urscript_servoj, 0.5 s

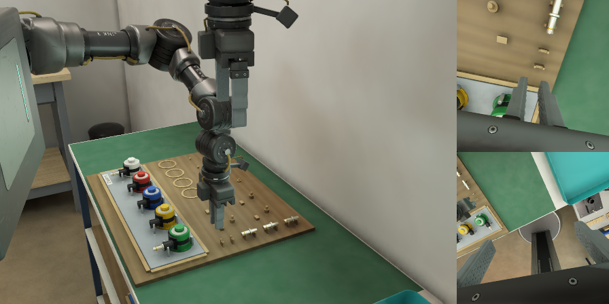R joints 151 -4 -135 103 -29 50 -160, 456 -31 1308, 0 0 -100, 0 -100 0, 110. L joints 84 33 -118 100 -60 -9 -10, 478 260 905, -1 0 -100, 25 -97 0, 16. Torso joints 872. Base. Camera 317 -689 1539, 18 89 -42, 98 -21 -1
servoj([2.6312, -0.0622, -2.3514, 1.7990, -0.4977, 0.8658, -2.7934]) # right
rq_move(0) # right
servoj([1.4705, 0.5719, -2.0627, 1.7385, -1.0497, -0.1606, -0.1782]) # left
rq_move(217) # left
set_torso([0.872])
set_base([0.000, 0.000, 0.0000])

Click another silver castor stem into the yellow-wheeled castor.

servoj([2.6323, -0.0619, -2.3498, 1.8006, -0.4977, 0.8656, -2.7919]) # right
servoj([1.4432, 0.4814, -2.0616, 1.3870, -1.0132, -0.0164, -0.3911]) # left
set_base([0.000, 0.000, 0.0001])
